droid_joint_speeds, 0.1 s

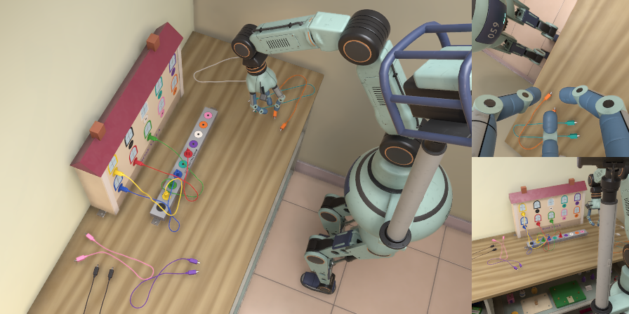R joints 5 20 100 3 76 -4, 384 -22 1039, -38 8 -92, 92 -3 -39, 25, tips 0 -21 147, 17 10 147, -18 10 146. Torso joints 288. Base. Camera 181 937 2420, 15 -47 -87, -93 -37 4

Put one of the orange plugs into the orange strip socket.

[0.56, 0.07, 0.26, 0.42, -0.21, 0.40, 0.82, 0.000, 0.000, 0.000, 0.000, 0.000, 0.000, 0.000, 0.000, 0.000, 0.000, 0.000, 0.000, 0.00]
